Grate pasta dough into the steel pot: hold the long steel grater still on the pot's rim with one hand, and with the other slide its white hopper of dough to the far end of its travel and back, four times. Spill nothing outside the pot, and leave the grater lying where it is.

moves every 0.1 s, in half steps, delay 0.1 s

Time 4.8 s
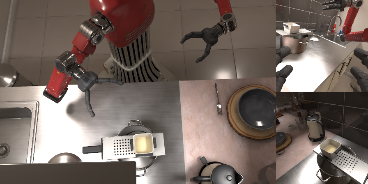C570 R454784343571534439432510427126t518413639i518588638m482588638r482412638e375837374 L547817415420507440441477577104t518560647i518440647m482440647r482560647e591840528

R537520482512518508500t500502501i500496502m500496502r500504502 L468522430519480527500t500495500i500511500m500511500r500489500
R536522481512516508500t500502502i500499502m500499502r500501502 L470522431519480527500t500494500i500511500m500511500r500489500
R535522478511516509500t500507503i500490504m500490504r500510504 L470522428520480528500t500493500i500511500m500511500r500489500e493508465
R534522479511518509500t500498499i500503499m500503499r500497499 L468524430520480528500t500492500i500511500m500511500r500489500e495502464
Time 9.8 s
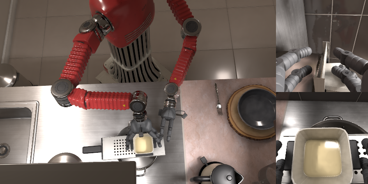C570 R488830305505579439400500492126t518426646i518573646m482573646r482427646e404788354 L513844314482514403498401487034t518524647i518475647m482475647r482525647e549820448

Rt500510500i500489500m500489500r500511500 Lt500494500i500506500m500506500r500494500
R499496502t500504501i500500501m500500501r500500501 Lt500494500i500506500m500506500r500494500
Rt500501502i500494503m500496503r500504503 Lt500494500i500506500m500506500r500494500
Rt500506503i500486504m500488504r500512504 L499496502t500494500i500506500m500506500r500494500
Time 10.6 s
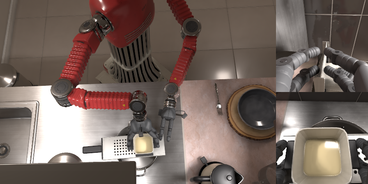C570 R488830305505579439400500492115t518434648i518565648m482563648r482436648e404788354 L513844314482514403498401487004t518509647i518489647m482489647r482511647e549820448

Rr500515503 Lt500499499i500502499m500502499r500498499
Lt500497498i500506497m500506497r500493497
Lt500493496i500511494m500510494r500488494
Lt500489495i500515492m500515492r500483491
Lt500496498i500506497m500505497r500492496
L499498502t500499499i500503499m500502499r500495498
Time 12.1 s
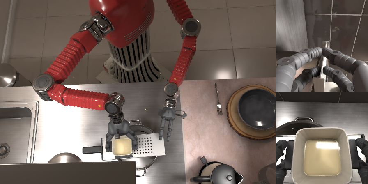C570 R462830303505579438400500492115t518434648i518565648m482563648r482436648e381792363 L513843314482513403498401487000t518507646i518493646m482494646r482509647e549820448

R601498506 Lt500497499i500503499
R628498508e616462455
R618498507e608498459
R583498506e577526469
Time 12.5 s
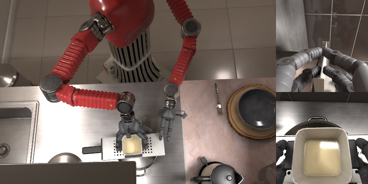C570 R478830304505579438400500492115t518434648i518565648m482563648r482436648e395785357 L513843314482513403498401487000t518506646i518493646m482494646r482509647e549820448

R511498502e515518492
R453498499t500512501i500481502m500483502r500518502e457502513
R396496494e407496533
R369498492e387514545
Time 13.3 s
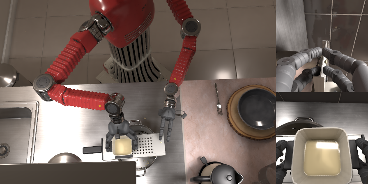C570 R462830303505579438400500492115t519434647i518565648m482561648r482437647e381793363 L513843314482513403498401487000t518506646i518493646m482494645r482509647e549820448

R600496507
R628496508e611458458
R617496509e606494460
R578496507e573526471
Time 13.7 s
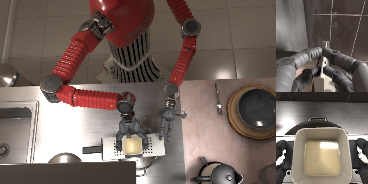C570 R479830304504579438400500492115t519434647i518565648m482562648r482437647e396785357 L513843314482513403498401487000t518506646i518493646m482494646r482509647e549820448

R513496503e512520492
R453496499e457502513
R398496496e407496533
R368496494e383512546
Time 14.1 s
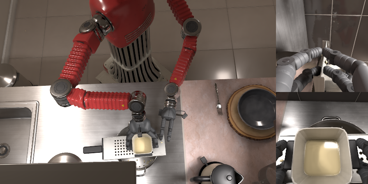C570 R484830305504579439400500492115t519434647i518565648m482562648r482437647e401788355 L513844314482513403498401487000t518506646i518493646m482494645r482509647e549820448

R381496494e398530544
R420498497e436528531
R484498500e486506507
R544496504
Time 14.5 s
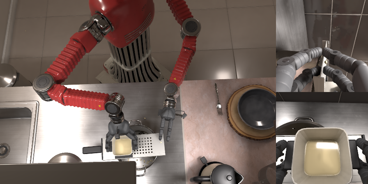C570 R462830303505579438400500492115t519434647i518565648m482562648r482437647e381792363 L513843314482514403498401487000t518506646i518493646m482494645r482509647e549820448

R600496507
R628496508e615458457
R620496509e608498459
R581498507e576524471
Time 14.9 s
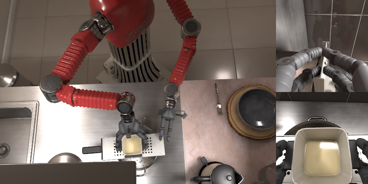C570 R478830304504579438400499492115t519434647i518565648m482562648r482437647e395785357 L513843314482513403498401487000t518506646i518493646m482494646r482509647e549820448

R513496503e515518492
R452496501e457502513
R396496494e407496533
R371496493e387514545
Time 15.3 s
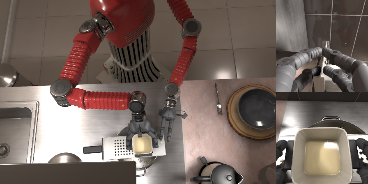C570 R484830305505579439400500492115t519434647i518565648m482562648r482437647e400788355 L513844314482513403498401487000t518506646i518493646m482494645r482509647e549819448

R381496494
R420498497
R483498501
R541496504
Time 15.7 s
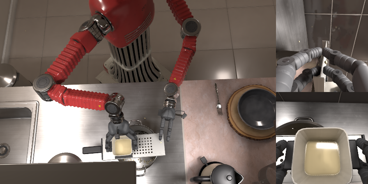C570 R462830303505579438400500492115t519434647i518565648m482562648r482437647e381793363 L513843314482514403498401487000t518506646i518493646m482494645r482509647e549820448

R593496506
R620496509e602450462
R610496508e597478465
R581496507e576516471
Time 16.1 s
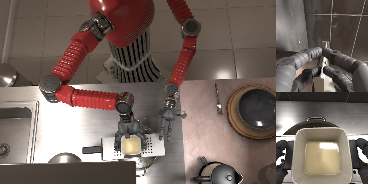C570 R477830304505579438400500492115t519434647i518565648m482562648r482437647e394785358 L513843314482514403498401487000t518506646i518493646m482494645r482509647e549819448

R541498504e539522483 Lt500496499i500506498m500505498r500492497
Re514514493 Lt500492497i500512495m500511495r500486494
Lt500490495i500515493m500514493r500483492
L496498502t500493496i500511495m500510495r500487494
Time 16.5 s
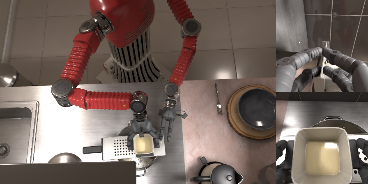C570 R488830305505579439400500492115t519434647i518565648m482562648r482437647e404788354 L513843314482513403498401487000t518506646i518494646m482494645r482508646e549819448

Lt500499499i500502499m500502499r500495498
Lt500500499
Li500501499
hold
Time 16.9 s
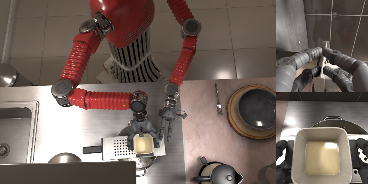C570 R488830305505579439400500492115t519434647i518565648m482562648r482437647e404788354 L513843314482513403498401487000t518507646i518494646m482494645r482509646e549820448

Rt500507501i500488502m500490502r500509502 Lt500499499i500501499m500502499r500496498
Rt500501500i500498500m500498500r500502500 Lt500506500i500494500m500495500r500503499
Rt500499500i500501500m500500501r500500501 Lt500515501i500485501m500486501r500512500
R499496502m500500501r500500501 Lt500517501i500482501m500482501r500515500
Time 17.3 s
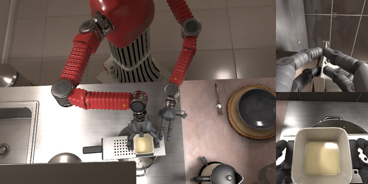C570 R488830305505579439400500492116t519434647i518566647m482563647r482436647e404788354 L513844314482514403498401487000t518508645i518492645m482493645r482510646e549820448

Rt500499501i500501501m500500501r500500501 Lr500513501
Li500493500
Rt500496500i500503501m500502501r500498501
Rt500493499i500508498m500507500r500492500
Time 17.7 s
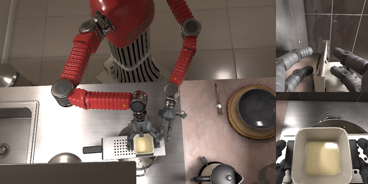C570 R488830305505579439400500492120t519432648i518568648m482566647r482434647e404788354 L513844314482514403498401487033t518525646i518475646m482476646r482524647e549820448

Rt500491497i500511496m500513497r500487497
Ri500508496m500511496
Ri500504498m500505497r500496498
Ri500500499r500500499
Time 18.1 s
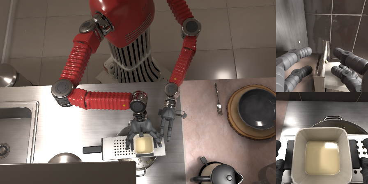C570 R488830305505579439400500492126t519423645i518577645m482577645r482422645e404788354 L513844314482514403498401487035t518525646i518475646m482475646r482525647e549820448

Ri500499500m500499500
hold
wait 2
R498486509t500498498i500503498m500503498r500497498 L502496513t500503500i500497500m500497500r500504500
R497474519t500494496i500507496m500506496r500494496 L503496527t500507500i500494500m500493500r500507500
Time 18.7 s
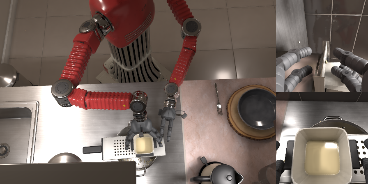C570 R488830305505579439400500492126t519422645i518577644m482578644r482422644e404788354 L513844314482514403498401487035t518525646i518475646m482475646r482525647e549819448

R497456531t500491494i500510494m500509494r500491494e496496502 L509494548t500507500i500493500m500492500r500508499
R497440540t500491494i500510494m500510494r500490494e499494502 L511492563
R496430541m500507495 L515486574r500503500
R498426538 L514482573m500499500
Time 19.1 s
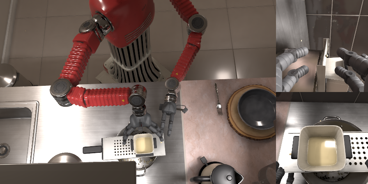C570 R487824309505579439400500492126t519415640i518585640m482584640r482415640e403787354 L514843320482514403498401487047t518532646i518469646m482469646r482531646e559818453

R498424536t500499499r500499499e505458510 L513476570
R498426530e504448514 L512470566
R497440521e501452514 L508470549
R497458513e499462513 L503474530
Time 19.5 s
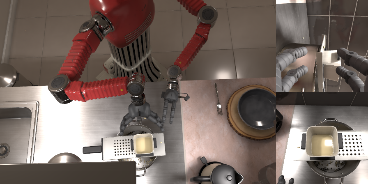C570 R487809317505579438400500492126t519410637i518590637m482590636r482410637e404779356 L517840335482514403498401487049t518533646i518467646m482467646r482534647e571813462

R496480505e499480507 L499486513
R499492502e500492503 L499494504
hold
hold
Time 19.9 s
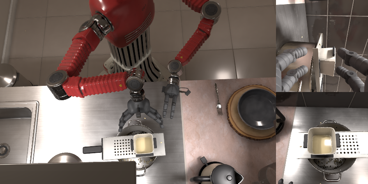C570 R487802319505579439400500492126t519410637i518590637m482590636r482410637e404774358 L518836341482514403498401487049t518533646i518467646m482467646r482534647e574810464

hold
hold
hold
hold
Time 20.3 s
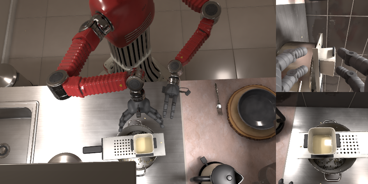C570 R487802319505579439400500492126t519410637i518590637m482590636r482410637e404773358 L518836341482514403498401487049t518533646i518467646m482467646r482534647e574810464

hold
hold
hold
hold
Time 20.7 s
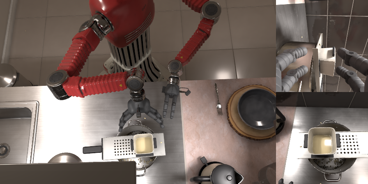C570 R487802319505579439400500492126t519410637i518590637m482590636r482410637e404773358 L518836341482514403498401487049t518533646i518467646m482467646r482534647e574810464

done
